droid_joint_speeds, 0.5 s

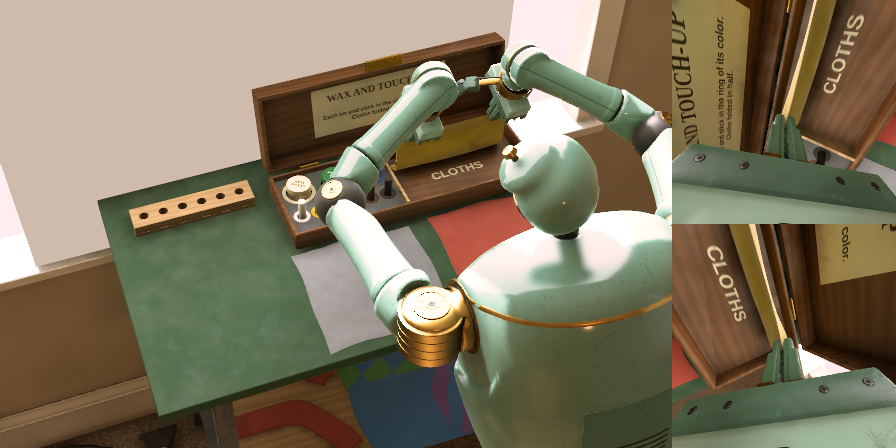R joints 103 27 -62 90 105 -125 7, 678 -144 914, 43 1 -90, 90 0 43, 2. L joints 108 12 -69 80 103 -122 12, 679 42 913, 43 0 -90, -90 1 -43, 2. Torso joints 130. Base. Camera -755 707 2272, 66 -23 -72, -34 -94 -2

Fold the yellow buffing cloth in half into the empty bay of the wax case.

[-0.09, 0.12, -0.08, 0.29, 0.05, 0.02, 0.18, 1.00, -0.10, 0.11, -0.08, 0.31, 0.06, -0.02, 0.22, 0.99, 0.000, 0.000, 0.000, 0.000]
